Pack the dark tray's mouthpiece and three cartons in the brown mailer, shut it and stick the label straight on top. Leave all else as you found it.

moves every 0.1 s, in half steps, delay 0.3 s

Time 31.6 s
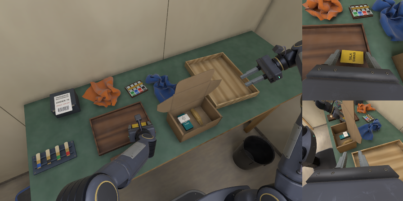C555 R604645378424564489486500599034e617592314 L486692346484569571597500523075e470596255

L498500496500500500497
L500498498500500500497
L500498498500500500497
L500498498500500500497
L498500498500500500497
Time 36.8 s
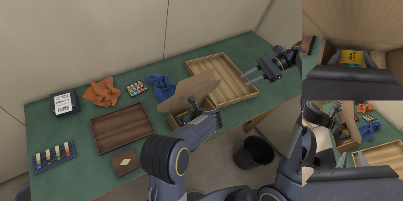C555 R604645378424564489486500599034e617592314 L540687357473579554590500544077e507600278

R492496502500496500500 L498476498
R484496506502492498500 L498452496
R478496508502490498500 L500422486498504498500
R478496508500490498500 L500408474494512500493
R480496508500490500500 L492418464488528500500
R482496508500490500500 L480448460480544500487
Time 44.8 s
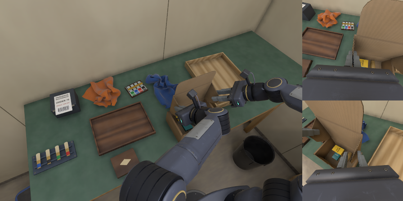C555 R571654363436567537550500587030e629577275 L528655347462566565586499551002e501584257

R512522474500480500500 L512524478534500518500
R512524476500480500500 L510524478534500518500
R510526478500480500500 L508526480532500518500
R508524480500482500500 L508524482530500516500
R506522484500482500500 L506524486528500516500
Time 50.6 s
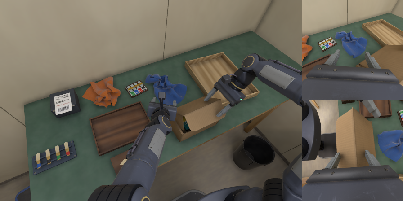C555 R566657349455586478456500590078e607578291 L516660363520553582597501475079e486585251

L556524546494562506500
R500500498 L560526542494560506500
L558530536494556506500
L560538526496544504500
L556544516498526504500
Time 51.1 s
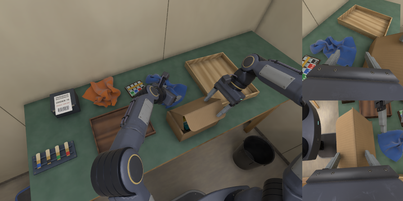C555 R566657349455586478456500590078e607578291 L528665378555563555570501429079e482603273

L548540506500512502500
L540534498
L522518492
R498502500502500500497 L512506488
R494510508
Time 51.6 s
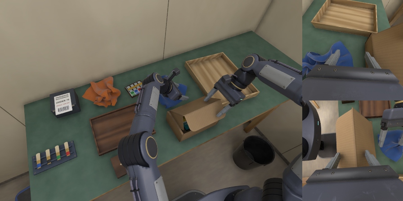C555 R566657350455586478456500590078e607578291 L542676385567567532543500410079e492620289

R490518518 L500498494
R488524520500502498496
R490522516
R490516514
R490512514
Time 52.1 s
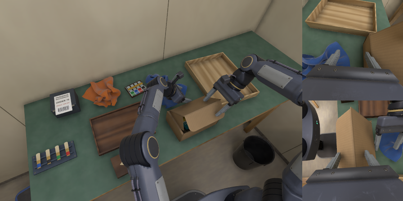C555 R565659351455586478456500590076e606579293 L545678383567567533543500410079e492620289

R492508512
R494504508
R494502506
hold
hold
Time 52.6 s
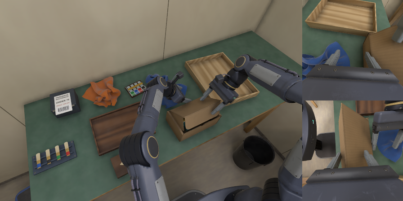C555 R563663355456587478456501590072e602580297 L545678383567567532543500410079e492620289

hold
R496506502502498502500
R494514504502496502500
R496522502
R498522498
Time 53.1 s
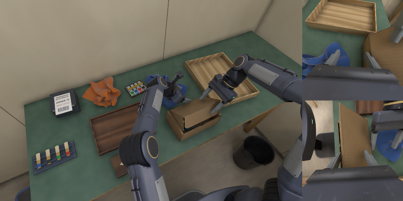C555 R563663356456587478456501590072e601581298 L545678383567567532543500410079e492620289

R502518494
R504518488
R506520484
R508520482498500496511
R508520480496500496500
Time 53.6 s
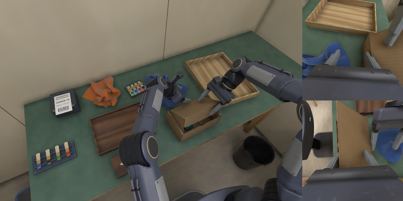C555 R562666357455586478455498589073e600582299 L545678383567567532543500410079e492620289

R510522478494500496517
R510528476
R506528484496500496504
R504526486
R504520490
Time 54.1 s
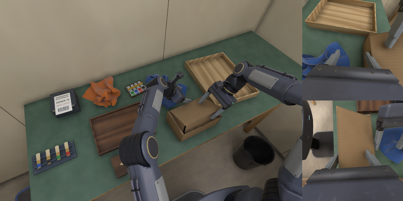C555 R564669353454587479455497589088e602581298 L545678383567567532543500410079e492620289

R502514492
hold
hold
R508490496 L492478500
R516472502496502500480 L480454502
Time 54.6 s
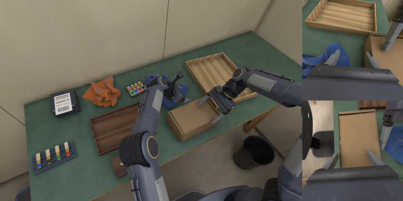C555 R564674352455587479455498589093e602581298 L545678383567567532543500410079e492620289

R518454518494508508500 L460432498504500502500
R518452534492514514460 L442430490508498504493e468472474
R514462544492518520460 L408440478516496506500e440460452
R508476544492520524460 L382462466524496508486
R504484544492522526500 L368470458530496510500
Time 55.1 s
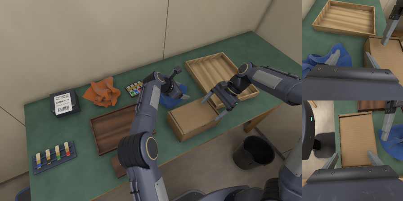C555 R567668354451585478458499591092e604581298 L540669383566567534543502410079e491617288

R504486544492522524500 L366470456530496510494
R504488536494518520460 L370472458528496510500
R504490526496512516460 L372472460528496512494
R502494514498508510460 L366472458530496512500
R500496504500504504460 L368474456530496512494
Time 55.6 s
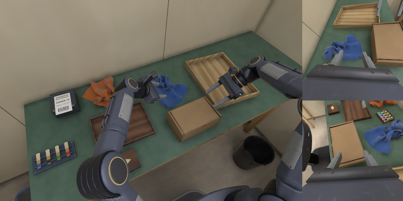C555 R569663366432571483475500597063e606585305 L510659374559563551546525415059e473606270

R498498498500500500461 L366482456528496514500
L368490458526494518500
L364500460526492520500e452516438
R502500498 L366510460526492522496
L362518460524492526500
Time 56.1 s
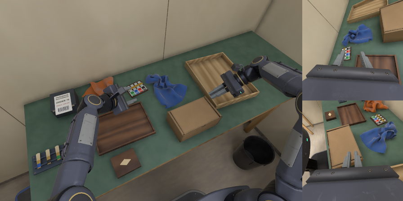C555 R570662369427567485479500598003e607587308 L476653364550554568544551426047e459603250

L364524462522490528500
L368526462522490528500
L368528462522490526495
L368526462522488528500
L366528460522488528500
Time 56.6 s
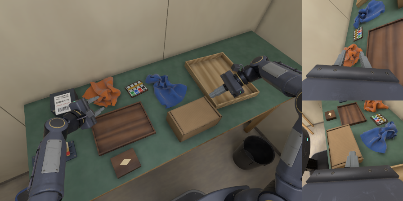C555 R570662369428567484479500598000e607587308 L444656355535548581537572441043e448608235

L370526460522490528500e460570464
L374526466520490526497e462578472
L402532488516492522500e470574496
L444534516512494514500
L478532532
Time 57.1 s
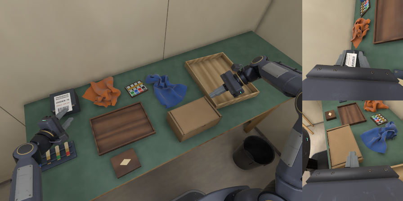C555 R570662369428567484479500598000e607587308 L407664343514536592519590461035e438621225

L498522532
L506510520
L504504508
hold
hold
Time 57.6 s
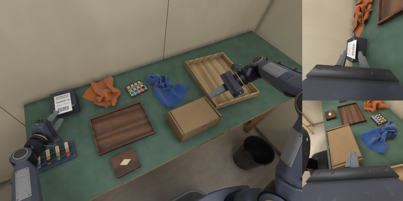C555 R570662369428567485479500598000e607587308 L396672348508531595513594468035e434635228

hold
hold
hold
L504496498
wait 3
L498502516500498502500
L498506534500498502495
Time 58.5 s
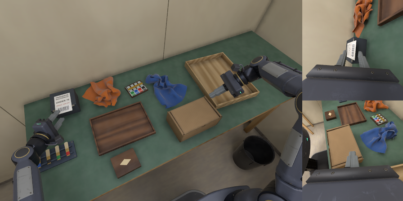C555 R570662369428567485479500598000e607587308 L396672348508531595513594468035e434635229

L500510542
L504510538
L504506522
hold
hold
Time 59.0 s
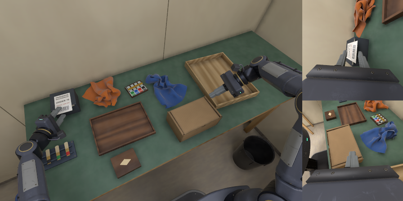C555 R570662369428567485479500598000e607587308 L396674355507531595513594468035e434638234

L500498498500500500470
hold
hold
hold
hold
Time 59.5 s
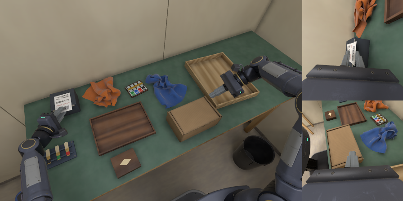C555 R570662369428567485479500598000e607587308 L396675357507531595513594468010e434639237

hold
hold
L502488498
L502476498
L502456498
L504444496
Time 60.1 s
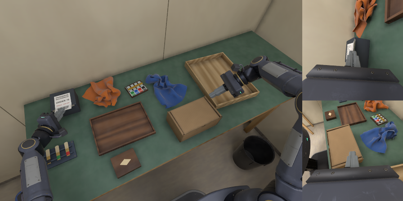C555 R570662369428567485479500598000e607587308 L396675357507531595513594468000e434639238

L506428498
L514418498
L548430496
L586458492500498500500
L612478488
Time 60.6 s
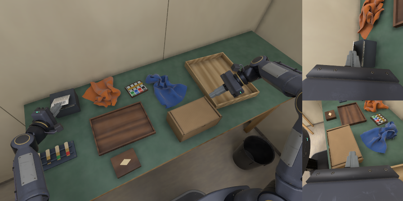C555 R570662369428567485479500598000e607587308 L396662357507531595513594468000e436633237

L624486486
L624492488500498500500
L628492488
L630490488
L628490488500500500500
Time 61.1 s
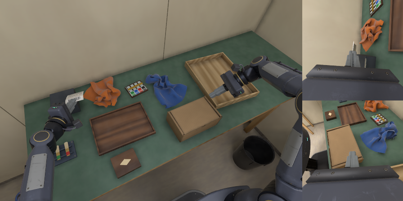C555 R570662369428567484479500598000e607587308 L420653355506531595513594468000e441617228

L628490488500498500500
L630490488
L626492488
L628494488500500500500
L626496488500498500500
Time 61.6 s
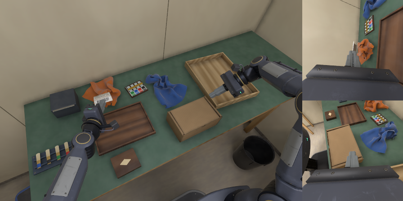C555 R570662369428567484479500598000e607587308 L449652353504531595514594468000e445609223

L628498488
L628500488500498500500
L626504486
L624504486
L626506488500498500500
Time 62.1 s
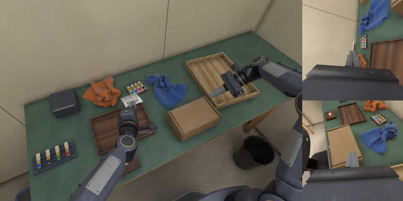C555 R570662369428567485479500598000e607587308 L485651350503531595514594469000e450603228

L626506488
L628508488
L624506488500498500500e556512596
L624506486
L626506486
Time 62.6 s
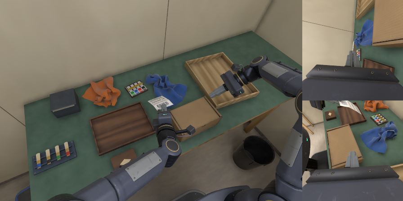C555 R570662369428567485479500598000e607587308 L514652348501531595514594469000e459601247

L620504488502498500500
L604504488
L578502490
L542500494
Le508508512
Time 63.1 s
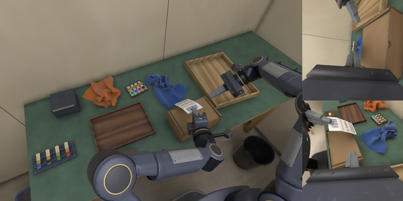C555 R570662369428567485479500598000e607587308 L548654346499531595515594470000e478603270

L498498498
hold
hold
hold
hold
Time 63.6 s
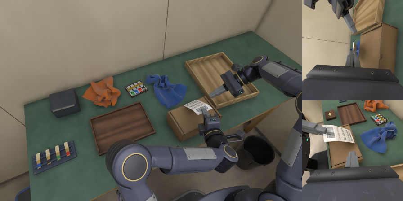C555 R570662369428567484479500598000e607587308 L556655345499531595515594470000e486605277

L498498496
hold
hold
L498500498
hold
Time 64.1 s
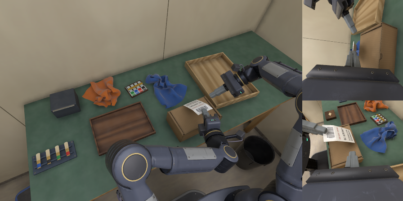C555 R570662369428567484479500598000e607587308 L556655345500531595515594470000e486605277

R500498496500502500500 L498512496
L498532492
R500496496502502502500 L500548488
L502546488
R474502488500502500500 L504538488
R430512474e472492488 L504534488
R392524462 L502532490
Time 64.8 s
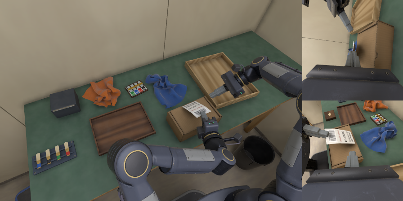C555 R570662369427567485480500598000e607587308 L556661344500531595515594470000e487607279

R380534458 L500526492
R410534466 L502516494
R452532480 L502508494
R490526494
R502522500
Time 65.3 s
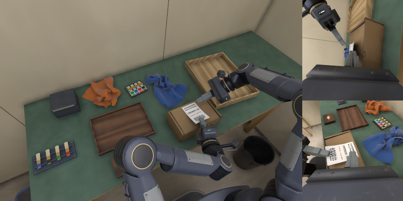C555 R552666363427567486481500598000e601585305 L557669342500531595515594470000e490612284

R500516498 L500498498500500500512
hold
hold
hold
hold
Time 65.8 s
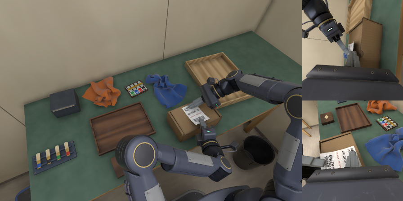C555 R546673361427566486481500598000e599586307 L557671342499531595515594470000e490613285

hold
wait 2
R502506498 L504498490
L508496480
L514496466
L514490460500498500511
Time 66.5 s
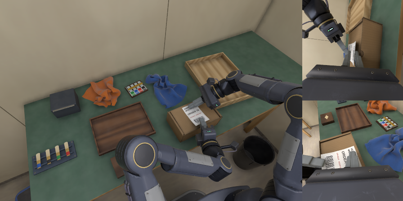C555 R546673361426566486481499598000e599586307 L557671342499531595515594470012e490613285

L498474456e496482488
R502504498 L474456456500500500524
R502494494 L448446458
R506482486 L434444462500500500520
R514480466 L422450466
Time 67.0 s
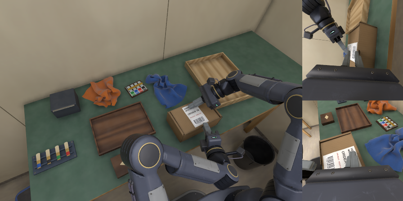C555 R546673361426566486481499598000e599586307 L560669335499531595515594470013e493611284

R524492448 L414452468500500500521e412458394
R520512456 L412456470e416464380
R512522476 L410456474500500500511e426462360
R502518492 L426464478e452466370
R502506496 L446472482
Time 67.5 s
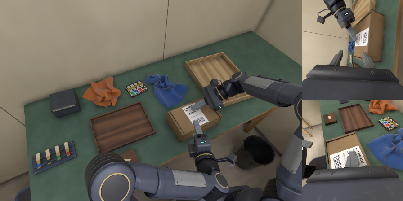C555 R549670355427567486481500598000e603583302 L543656325499531595515594469068e475599264

R504494494 L470486488
R506482488
R514482468 L500498500
R524494450
R522510456
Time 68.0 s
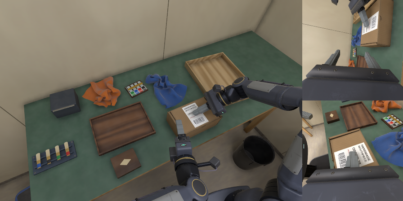C555 R551673352427567486481500598000e604583301 L526648319499531595515594469079e465591235

R512520478
R504520492
hold
hold
hold
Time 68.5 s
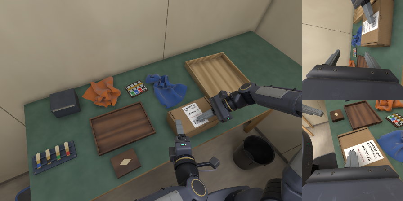C555 R555673344427567486481500598000e609580296 L526648319499531595515594469079e465591235

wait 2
R504490500
R510472502500500498510
R524450510500502500506
R540442520500504500528
R562440534500510502500
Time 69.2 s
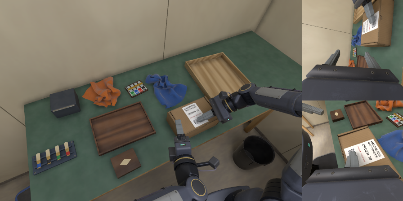C555 R555673344427567486481500598000e609580296 L526648320499531595515594469079e465591235

R580444544500514502538
R588446548500516502500
R590448550500516502540e510502500
R590448550500516502540e504504508
R588448548500516504540
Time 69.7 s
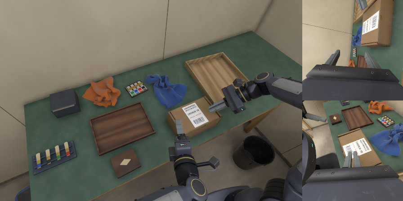C555 R567660351425566491487500599006e616578290 L526648320499531595515594469079e465591235

R572456538500512504532
R554468530500510502500
R528482516
hold
hold
